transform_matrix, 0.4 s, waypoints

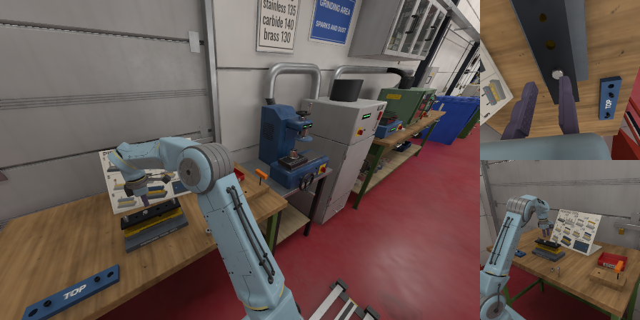R 593 174 155, 1 -2 -100, -100 0 -1, 29. Base. Camera 15 134 585, 73 -49 -48, -56 -83 0
matrix: 0.000 -1.000 0.009 0.593 -1.000 0.000 -0.023 0.174 0.023 -0.009 -1.000 0.155; gripper: 0.029
base: 0.000 0.000 0.000

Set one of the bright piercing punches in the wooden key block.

matrix: -0.001 -1.000 0.009 0.589 -1.000 0.001 -0.018 0.189 0.018 -0.009 -1.000 0.140
